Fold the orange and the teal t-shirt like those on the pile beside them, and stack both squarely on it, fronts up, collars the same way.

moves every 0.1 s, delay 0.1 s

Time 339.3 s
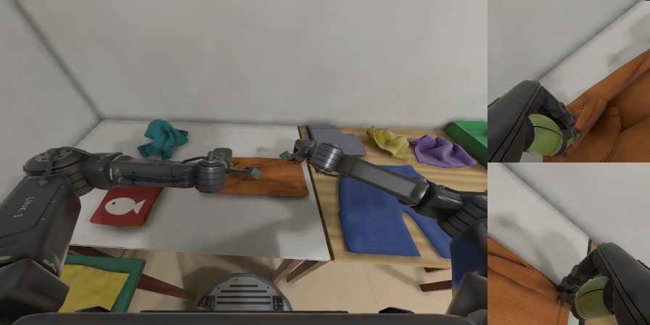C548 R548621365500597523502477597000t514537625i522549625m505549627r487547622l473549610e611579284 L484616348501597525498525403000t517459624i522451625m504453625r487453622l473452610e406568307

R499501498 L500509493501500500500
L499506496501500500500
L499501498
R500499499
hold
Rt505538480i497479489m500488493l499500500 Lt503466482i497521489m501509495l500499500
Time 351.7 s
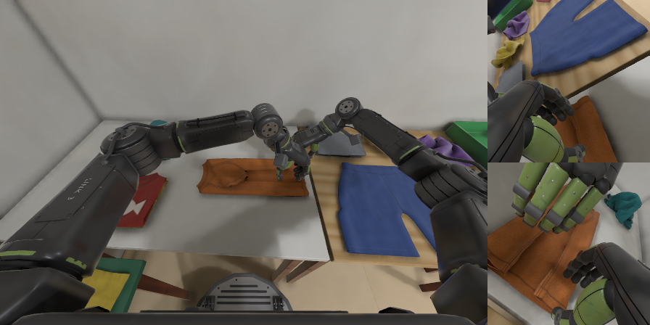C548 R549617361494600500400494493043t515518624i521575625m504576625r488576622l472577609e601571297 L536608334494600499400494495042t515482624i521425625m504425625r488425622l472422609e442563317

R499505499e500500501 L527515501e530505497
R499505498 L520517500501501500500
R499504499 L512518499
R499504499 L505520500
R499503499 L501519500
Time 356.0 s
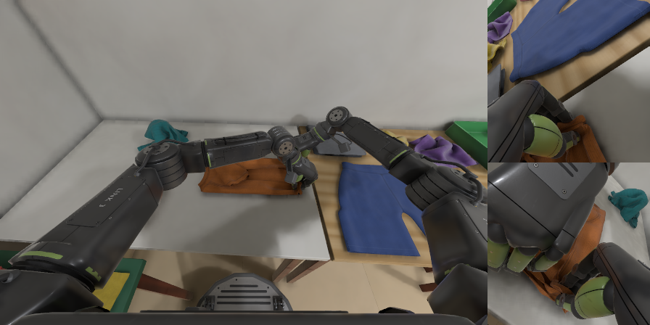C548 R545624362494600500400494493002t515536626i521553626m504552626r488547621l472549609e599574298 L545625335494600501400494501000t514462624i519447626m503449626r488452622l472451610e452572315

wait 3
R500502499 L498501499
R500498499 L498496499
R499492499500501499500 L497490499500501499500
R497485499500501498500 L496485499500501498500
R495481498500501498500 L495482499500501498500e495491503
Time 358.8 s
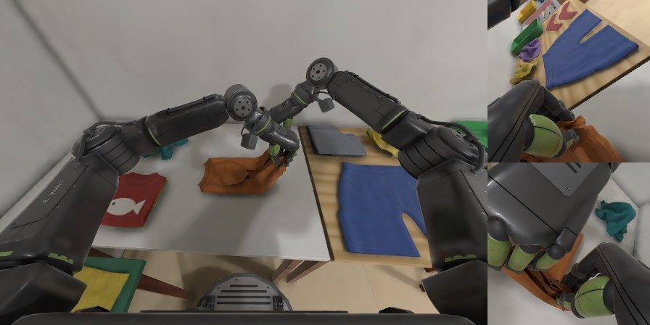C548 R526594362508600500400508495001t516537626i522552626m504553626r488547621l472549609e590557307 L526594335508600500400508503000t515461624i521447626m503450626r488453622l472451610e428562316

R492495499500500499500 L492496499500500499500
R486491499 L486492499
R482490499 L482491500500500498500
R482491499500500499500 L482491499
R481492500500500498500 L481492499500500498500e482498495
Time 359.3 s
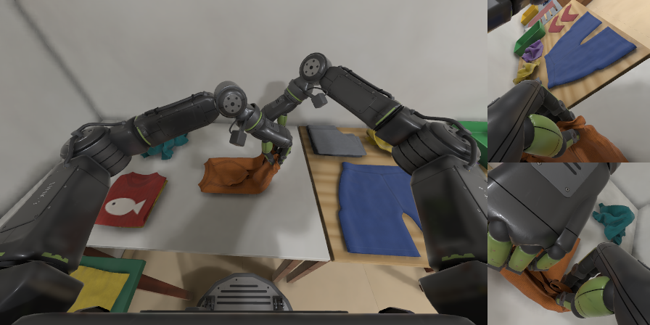C548 R520591362509600500401509495000t516537626i522552626m504553626r488547621l472549609e587556309 L520591336510599500401510503000t515461624i521447626m503450626r488453622l472451610e423562315

R480493500 L479493500500500498500
R478494499501500499500 L478494500500500498500
R476495499501500499500 L477495499500500498500
R475497499500500499500 L476497499499500497500
R475499500500500498500 L475500500499500497500
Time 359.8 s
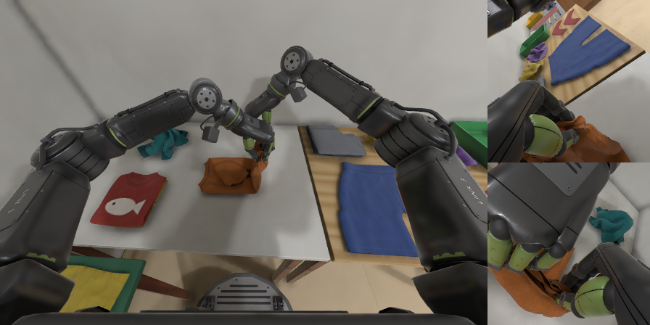C548 R509588362512599500401512495000t516537626i522552626m504553626r488547621l472549609e578554313 L509588336514599500401514503000t515461624i521447626m503450626r488453622l472451610e412562311

R474502500e478495506 L474502500500500497500
R473504499501500499500 L473504500
R474506499501500498500 L473506500500500498500
R474508499 L474508500500501497500
R475510500500500498500 L475509500500501497500
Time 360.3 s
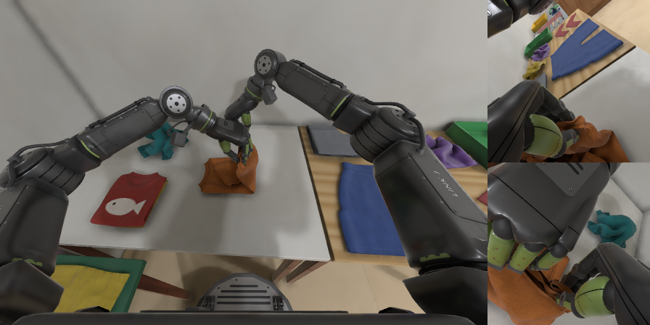C548 R494591363515599501401515495000t516537626i522552626m504553626r488547621l472549609e566552316 L494591336520598499402520503000t515461624i521447626m503450625r488453622l472451610e400566304

R477511500 L476511500500500497500e481506484
R479513499501500499500 L478513500500500497500
R480516499501500499500 L479516499500500498500
R482518500500500498500 L482518500500500498500
R484519500 L483519500500500498500
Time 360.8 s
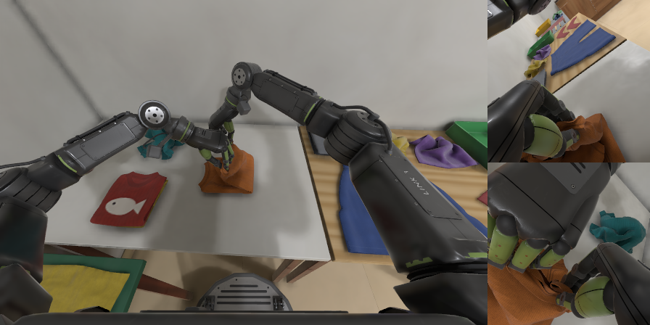C548 R482598363518598501402518495000t516537626i522552626m504553626r488547621l472549609e554554317 L482599337525597499403525503000t515461624i521447626m503450625r488453622l472451610e391571295

R486519499501500499500e482504500 L485519500500500498500
R488518499501500499500e483501500 L488518499
R490516499e486502499 L490517499500500499500
R491517499e487506498 L492517500
R493517499e488509498 L493517500
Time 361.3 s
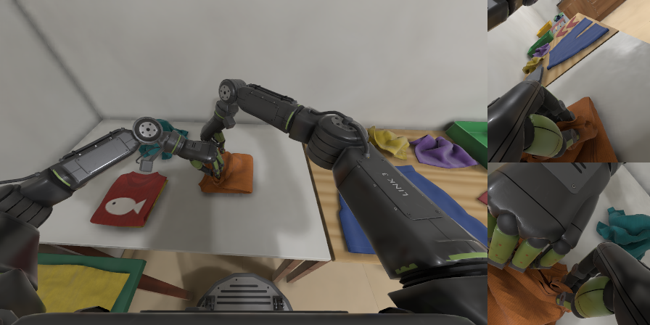C548 R475609363520598501402520495000t516537626i522552626m504553626r488547621l472549609e544556317 L474609337528596499404528503000t515461624i521447626m503450625r488453622l472451610e386576289

R494516499e489508498 L494517499500500499500
R495515499 L495516499
R496512499 L497513500
R499507499 L499507499
hold
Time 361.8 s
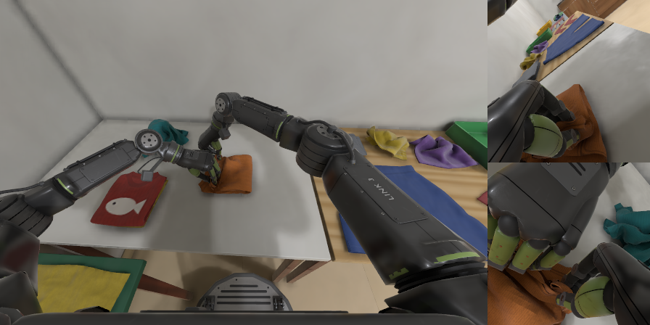C548 R471618364520598501402520495000t516537626i522552626m504553626r488547621l472549609e539561316 L472618337530595499405530503000t515461624i521447626m503450625r488453622l472451610e386579286

R501499498
hold
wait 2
R502498499
R503498499 L502499499
hold
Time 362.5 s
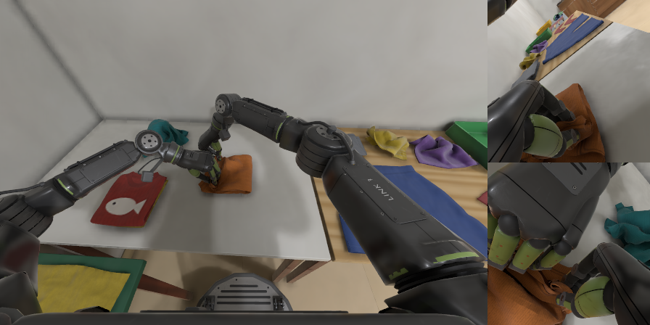C548 R471618363520598501402520495000t516537626i522552626m504553626r488547621l472549609e539561315 L471618337530596499405530503000t515461624i521447626m503450625r488453622l472451610e386580285

hold
hold
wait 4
R500498499500500501500t504539480i497479490m501488494r500501501 L500498499500500501500t505466483i499521490m502510495l500499500
R499498499500500502500t502524489i498491496m500498497r499509502l499507501 L499498499500500503500t503482492i500509496m501499498r499492501l498492501
R498498499500500502500t500497498i499512501m499515500r499523502l498519501 L498498499500500504500t501506499i501490499m500485500r499479501l498480501
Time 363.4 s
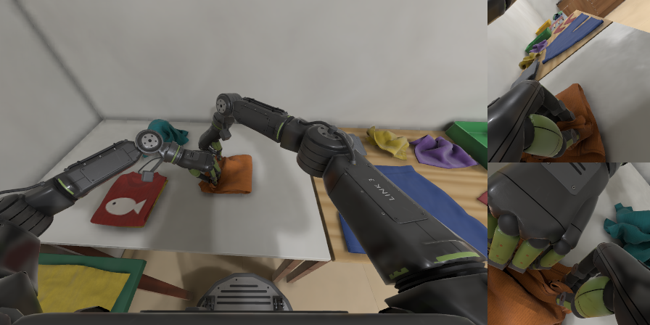C548 R471618364519598501402519495001t516537626i522553626m505553626r488548622l472549609e540561316 L471618337528596499404528503000t514460624i520446626m502450626r488453622l472451610e386580286

R498498499500500502500t499482499i500521499m499520499r499523500l500527500 L499497499500500503500t501521500i501482500m501478500r499475500l500477500
R498498498500500503500t500477500i500520499r501516499l501521499 L499498500501500503500t500525501i500478499m501482500r501483499l501482499
R499498498i500516498m500512499r501508498l502511499 L498498499500500504500t500519501m501486500r501491499
R499498499500500502500t500493500i500506499m500505500r501506499l501504499 L499498499500500504500t500507500i500493499r501495499l501494499
R498497499500500503500i500501500 L499498499500500503500i500499500m500497500
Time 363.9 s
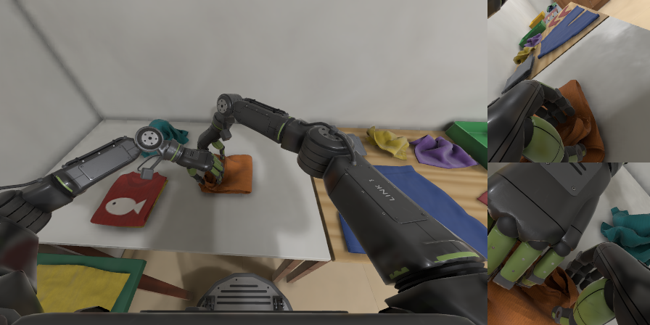C548 R470617363515599501401515495042t515518624i521575625m504574625r487572622l472576609e540562316 L470618337522598499402522503042t515482624i521424625m504426625r487427622l471426610e386578287

R498498499 L499498499500500503500t500499500
R499498499500500502500 L498498499501500503500r500499500
R498498499500500503500 L498498499501500504500
R499498499 L498497499500500504500
R499498499500500502500 L499497499500500503500
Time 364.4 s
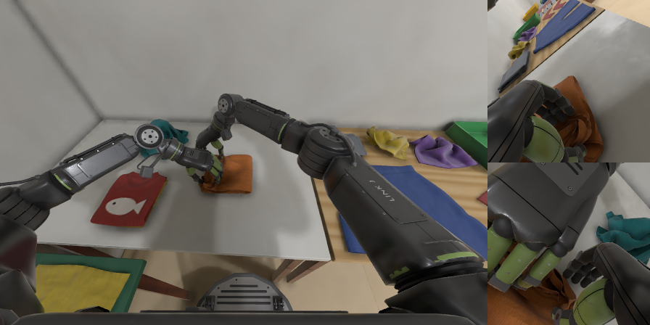C548 R468617364511599501401511495043t515518624i521575625m504576625r488576621l472578609e541563316 L468617337516599500401516503042t515482624i521424625m504425625r488424621l472423609e386576287

R498498499500500502500 L499499499500500503500
hold
R500499498500500501500
hold
hold
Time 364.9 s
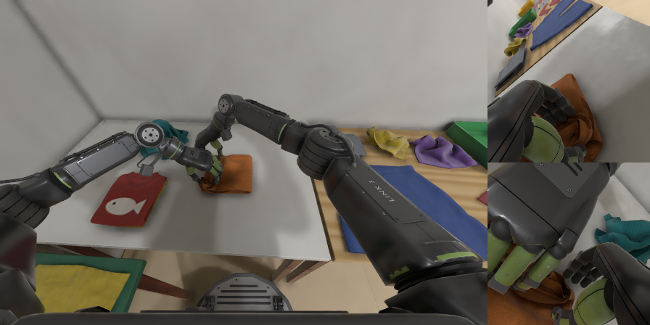C548 R467617364508600500400508495042t515518624i521575625m504576625r488576621l472578609e541563315 L467617337512599500401512503042t515482624i521424625m504425625r488424621l472423609e386575288

L501498499
hold
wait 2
R502500499500500502500 L501500499500500503500
R502501499500500505500 L501501499500500506500
R502502499500500506500 L502501499500500507500
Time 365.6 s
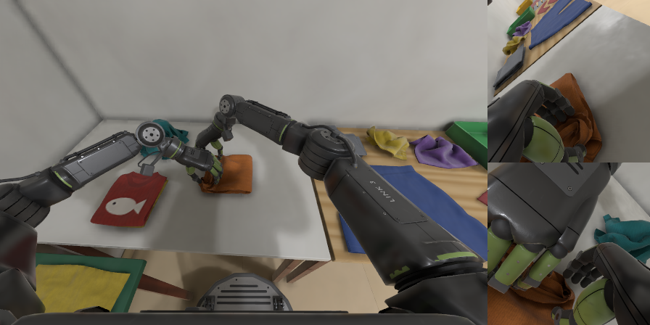C548 R467617364506600500400506495042t515518624i521575625m504576625r488576621l472578609e542564316 L467617337510600500401510503042t515482624i521424625m504425625r488424621l472423609e386575289

R502502500500500507500 L502502498500500507500
R500503499499500507500 L501502498501500508500
R499502499499500507500e505504499 L499502499501500508500
R497502499500500506500 L498501499500500508500
R493501500500500505500 L496501499500500507500
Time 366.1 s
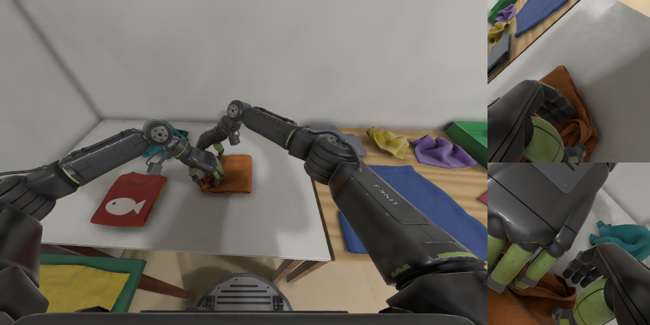C548 R466619364493600499400493495042t515518624i521575625m504576625r488576621l472578609e546568315 L466619337495600500400495503042t515482624i521424625m504425625r488424621l472423609e388573292

R486502499500500504500 L489501498500500504500e496494498
R479501499 L480501498
R477501499500500501500 L476501499
R478501499 L476502499
R482500499 L478501499
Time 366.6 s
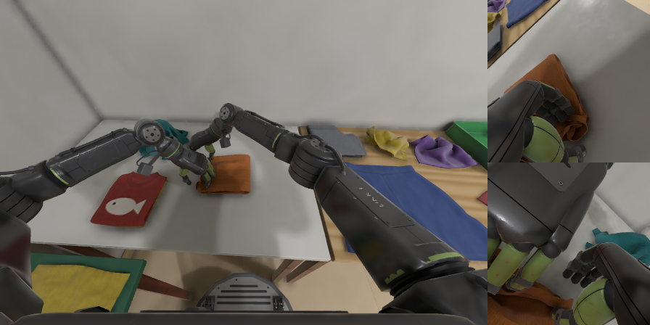C548 R456620364488599499401488495043t515518624i521575625m504576625r488576621l472578609e537569314 L457620337490600500401490503042t515482624i521424625m504425625r488424621l472423609e385570289

R486496498 L480499499
R491488498 L484493499500500498500
R494481499 L488485499500500496500
R498479499 L492481499500500496500
R501481498 L496481499500500497500
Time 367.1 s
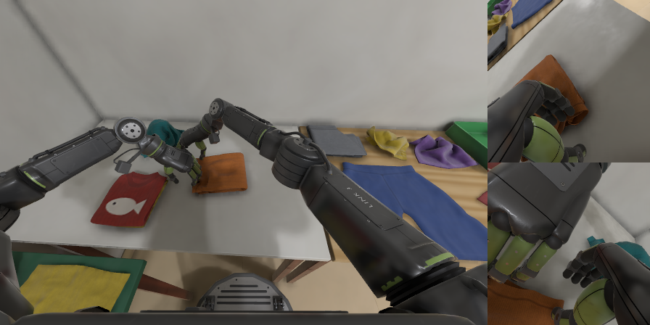C548 R449615364488599499401488495043t515518624i521575625m504576625r488576621l472578609e527566312 L448617337494600500400494503042t515482624i521424625m504425625r488424621l472423609e380569283

R504483499 L498482500500500497500
R506485499e507491504 L500483500
R507486499 L500484499500500498500
R506487498 L500486498500500498500
R504492498 L500491499
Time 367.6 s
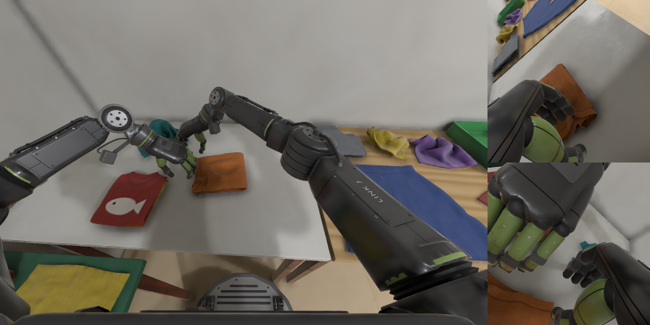C548 R451607364488599499401488495043t515518624i521575625m504576625r488576621l472578609e531561314 L447608337500600500400500503042t515482624i521424625m504425625r488424621l472423609e379566282

R502497498
hold
hold
R510495498 Lt500507500i500494500m500493500r500493500l501495500
R519490498
R524488499e526493506 Ll500495500
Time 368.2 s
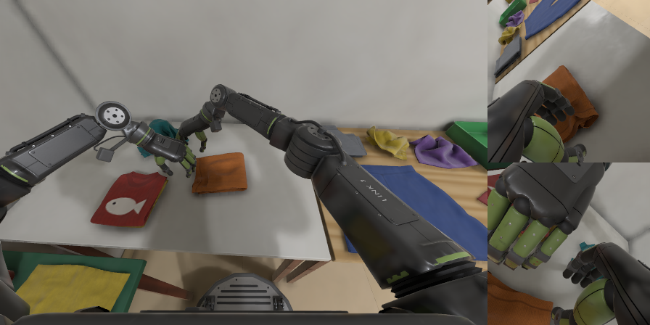C548 R453606364488599499401488495043t515518624i521575625m504576625r488576621l472578609e535560315 L447606337500600500400500503044t515483624i521424625m504424625r488423621l472422609e379566282

R525488498500500499500 Ll500497500
R526488497
R528489497500500499500 L501499499
R531489496500501499500 L504499502500499499500
R532489495500502500500 L508499505500497499500
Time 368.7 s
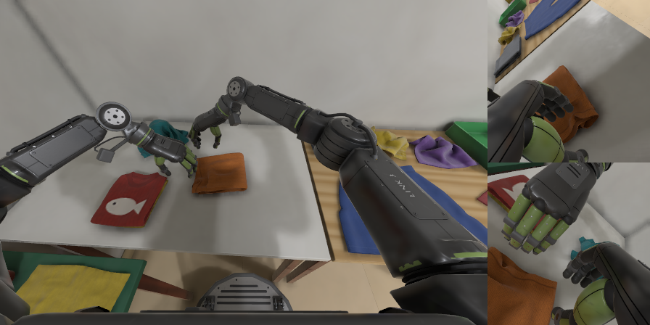C548 R467600363490599500401490495043t515518624i521575625m504576625r488576621l472578609e551558317 L446607337500600500400500503055t515488624i521419625m504418625r488418621l473416609e378566282

R534489493500503500500e536495498 L509499506500497499500
R535489491500504500500e538492496 L510499507500497499500
R536490489499504500500 L510500508500496499500e504500506
R536491488499503500500 L510501508501496498500
R536491487500503500500 L510501508501496498500
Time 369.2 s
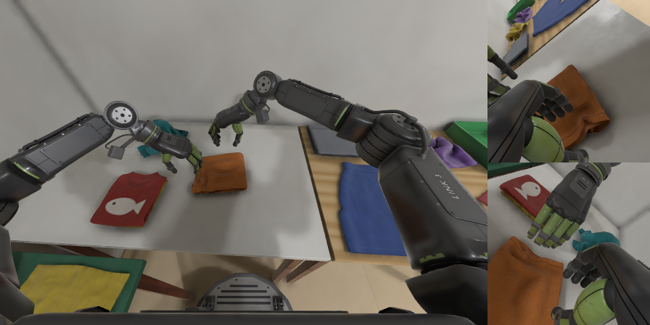C548 R485595360490600500400490501043t515518624i521575625m504576625r488576621l472578609e572555315 L451607341502600500400502497055t515489624i521419625m504418625r488418621l473416609e380567285

R536492487500504500500 L510502508500495498500
R536494487500504500500 L511503508
R535495487500504500500 L511505508501498499500
R534496487499505500500e530496483 L510507508501499498500
R533497487499505500500 L509509507
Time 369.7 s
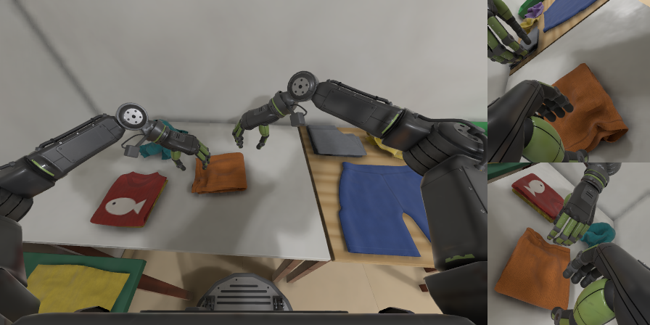C548 R505591353490599501401490508043t515518624i521575625m504576625r488576621l472578609e592554307 L456609346505600501401505490055t515489624i521419625m504418625r488418621l473416609e383568288

R531497487500505500500 L507511505500500499500
R529498487500505500500 L504512503500500499500
R526497488500504500500 L502510501
R524498489500504499500 L500509499
R522499490499504499500 L500509499
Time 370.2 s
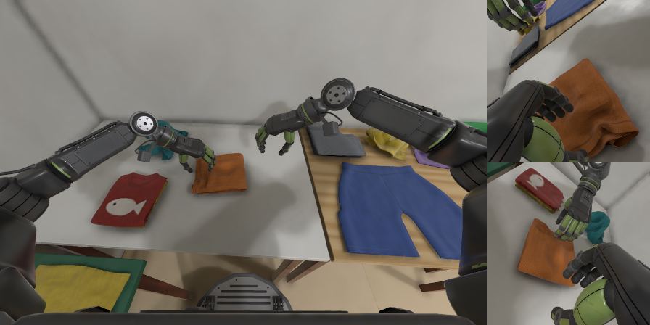C548 R521591346490599502402490518043t515518624i521575625m504576625r488576621l472578609e607554296 L459616349508600500401508490055t515489624i521419625m504418625r488418621l473416609e386572290

R519499491499503500500 L500508499
R511499494 L500505499
hold
R500499499
hold
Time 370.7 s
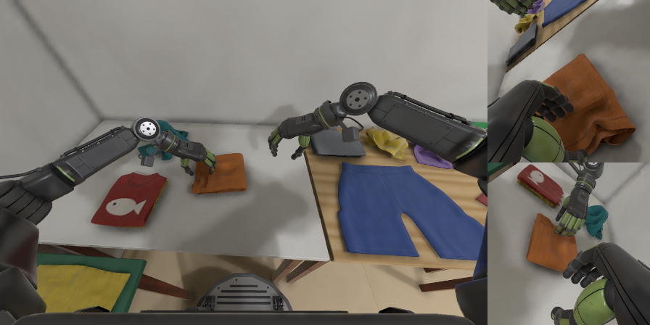C548 R529591343490600502403490522043t515518624i521575625m504575625r488576621l472578609e613555289 L459620349508600500401508490055t515489624i521419625m504418625r488418621l473416609e386574290

hold
hold
hold
R499499500
hold
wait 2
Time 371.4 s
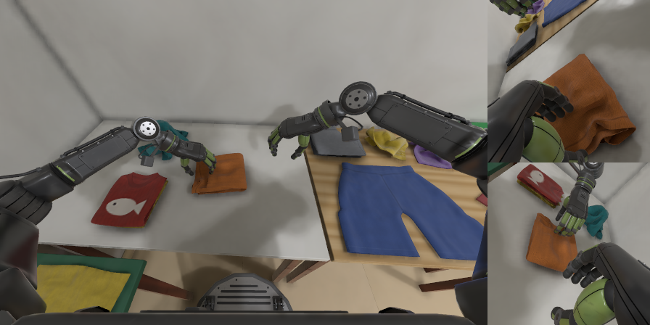C548 R529591343490600502403490522043t515518624i521575625m504575625r488576621l472578609e613555290 L459620349508600500401508490055t515489624i521419625m504418625r488418621l473416609e386574290

L498501500
L497504500
L496506500
L497507500
L499508500
L500508499
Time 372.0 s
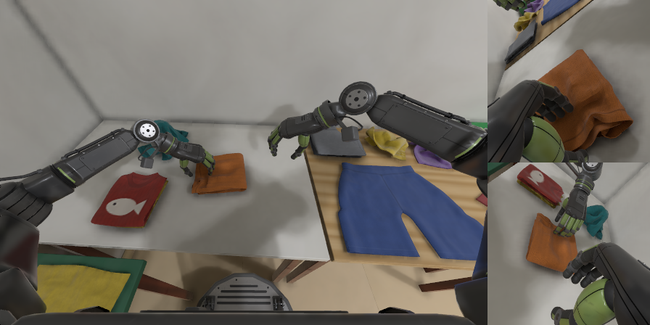C548 R529591343490600502403490522043t515518624i521575625m504575625r488576621l472578609e613555290 L458623349508600500401508490055t515489624i521419625m504418625r488418621l473416609e386575289

L500507499
L500505499
L500503499
Lm501500500
L500502499500500500500
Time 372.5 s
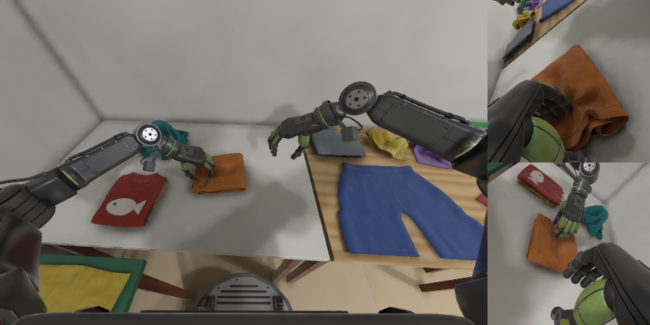C548 R529591343490600502403490522043t515518624i521575625m504575625r488576621l472578609e613555290 L458626350508600501401508490056t515489624i521419625m504418625r488418621l473416609e387576289

R500499499
Lt499494500i500505500m500505500r500505500l500505500
L501502499
L502502499i500505500m500505500r500505500l500505500
L503502499t500495500i500505500m500505500r500505500l500505500
L503502499i500505500m500505500r500505500l500505500
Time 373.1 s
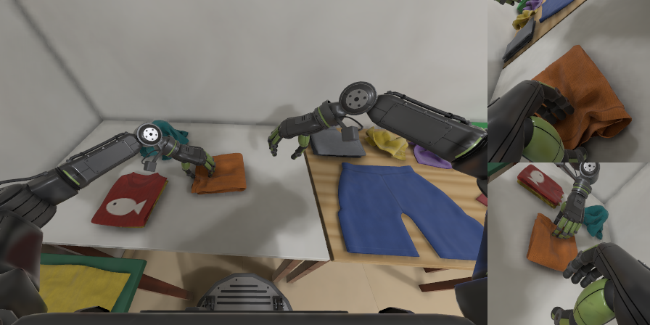C548 R529591343490600502403490522043t515518624i521575625m504575625r488576621l472578609e613555290 L458626350508600501401508490048t515485624i521423625m504422625r488422621l473421609e387576290

L503502499t500496500i500505500m500505500r500505500l500505500
L503502499t500496500i500505500m500505500r500505500l500505500
L503502499t500496500i500505500m500505500r500505500l500505500
L502502499t500496500i500505500m500505500r500505500l500505500
L502502499t500496500i500505500m500505500r500505500l500505500
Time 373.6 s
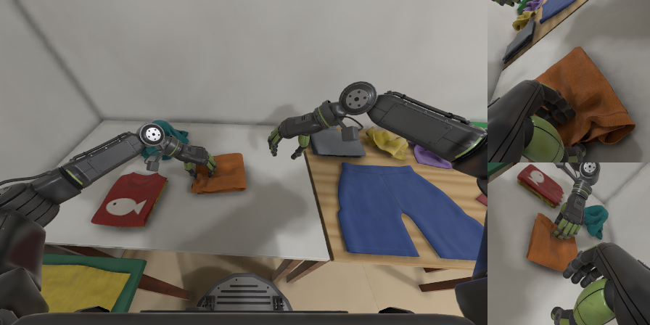C548 R529591343490600502403490522043t515518624i521575625m504575625r488576621l472578609e613555290 L460626350508600501401508490036t515481624i521430625m504430625r488430621l473429609e388577291

L502502499t500495500i500505500m500505500r500505500l500505500
L502502499t500495500i500505500m500505500r500505500l500505500
L502502499t500495500i500505500m500504500r500505500l500505500
L502502499t500495500i500506500m500504500r500505500l500505500
L502502499t500495500i500506500m500504500r500505500l500505500
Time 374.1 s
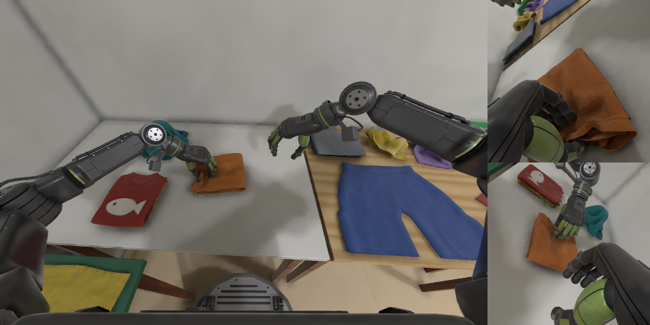C548 R529591343490600502403490522043t515518624i521575625m504575625r488576621l472578609e613555290 L462625350509600501401509490023t515475624i521436626m504437625r488437622l472437609e388577291

L502502499t500495500i500506500m500504500r500505500l500505500
L502502499t500495500i500507500m500504501r500505500l500505500
L502503499t500494500i500507500m500504501r500505500l500505500
L502503499t500494500i500507499m500504500r500505500l500505500
L502503499t500494500i500508499m500505500r500505500l500505500
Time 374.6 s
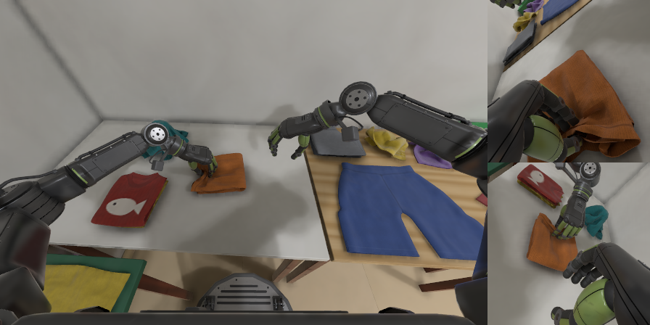C548 R529591343490600502403490522043t515518624i521575625m504575625r488576621l472578609e613555290 L463625350509600501401509490009t515468625i521445626m504443625r488444622l472445609e389577292

L502503499t500494500i500507499m500505500r500505500l500505500
Lt500493499i499507498m500504500r500505500l501504500
Lt500496499i499502499m500505500r500505500
L499503498m500505500
Lt501494499m500503500
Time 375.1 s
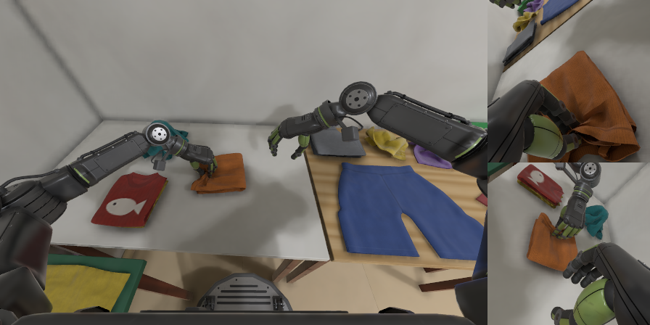C548 R529591343490600502403490522043t515518624i521575625m504575625r488576621l472578609e613555290 L464625350508600501401508490003t514467625i521449626m504450626r488452622l473451609e390577293

Lt502481494i499508497m500502498
Lt504468487i499516494m500505496
Lt506459479i498521490m501509494
Lt506461480
Li502521490
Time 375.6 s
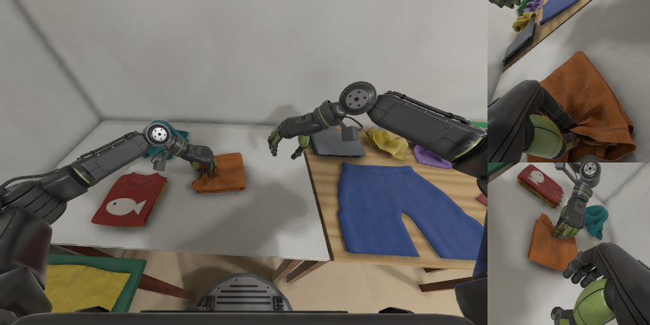C548 R529591343490600502403490522043t515518624i521575625m504575625r488576621l472578609e613555290 L464625350508600501401508490000t514464625i518449626m505449625r488453622l473451609e390577292

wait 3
L499501498t505464482i498519491m498509495r500499500l499499500
L499499498t502479491i500505497m498501497r499492501l498492501
L498497498500500499500t500502499i500489500m498488500r500485501l498483501
L497495498t500515500i499481500m499482501r500482500l500478500
L497495498500500498500t500519501i499483500m499482500
